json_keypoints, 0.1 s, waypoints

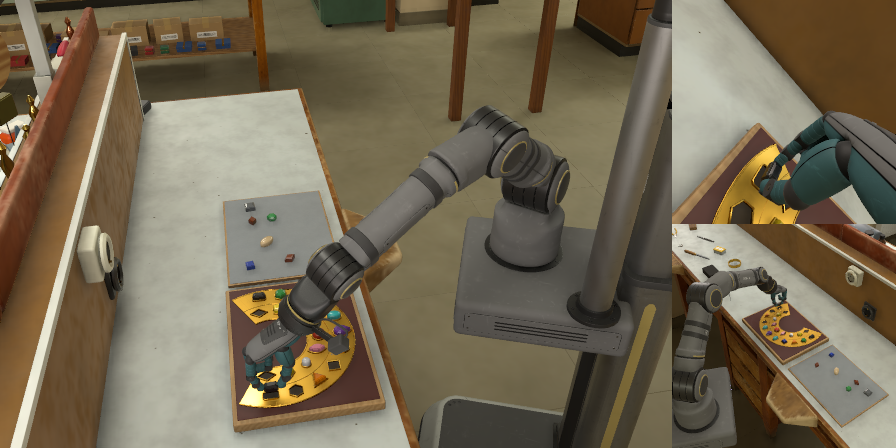R 429 468 43, 0 0 -100, 92 40 0, 10, tips 13 23 104, 13 53 106, 6 37 56. Base. Camera 155 1106 808, 20 -79 -57, -97 -23 -3
{"arm": {"points": [428.6, 467.4, 162.8, 415.5, 461.7, 42.8, 442.6, 473.5, 42.9], "thumb": [12.9, 22.7, 104.3], "index": [12.7, 53.0, 105.5], "middle": [5.8, 36.9, 55.6]}, "base": [0.0, 0.0, 0.000]}

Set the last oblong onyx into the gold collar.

{"arm": {"points": [430.1, 467.8, 153.4, 421.3, 464.2, 33.3, 439.7, 472.0, 33.4], "thumb": [12.7, 29.3, 103.0], "index": [13.5, 45.7, 103.5], "middle": [5.8, 36.9, 55.5]}, "base": [0.1, -0.1, 0.000]}
